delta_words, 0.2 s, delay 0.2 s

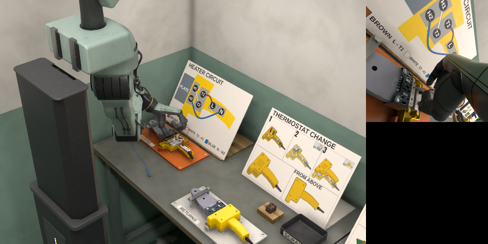R -33 1322 1917, 31 89 -35, 90 -16 40, 7, tips 22 38 129, 24 75 131, 8 53 90, -14 49 80. Camera 1396, 0 55 84, 100 1 0

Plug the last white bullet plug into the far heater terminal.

R right 2 down 9 near 4 tipnear 2 tipleft 1 close 1t500500500i500500500m500500500r500500500
